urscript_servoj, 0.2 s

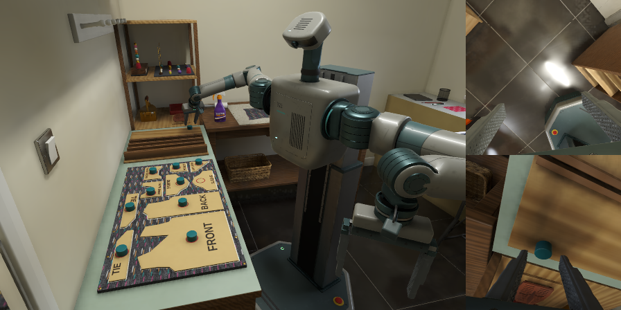R joints 88 124 -105 100 54 -66 -97, 125 -916 62, -5 -54 -84, 100 -8 0, 54. L joints 85 99 -75 132 -83 97 -112, 333 511 173, 0 0 -100, 57 -82 0, 128. Torso joints 661. Base. Camera 811 724 679, -47 -77 -44, -85 53 -1
servoj([1.5414, 2.1653, -1.8327, 1.7369, 0.9384, -1.1462, -1.6990]) # right
rq_move(148) # right
servoj([1.4848, 1.7271, -1.3133, 2.2989, -1.4467, 1.6879, -1.9527]) # left
rq_move(0) # left
set_torso([0.661])
set_base([0.000, 0.000, 0.0000])

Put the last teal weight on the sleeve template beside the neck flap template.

servoj([1.5568, 2.1412, -1.8900, 1.6784, 0.9316, -1.0910, -1.6997]) # right
set_base([0.000, 0.000, 0.0003])
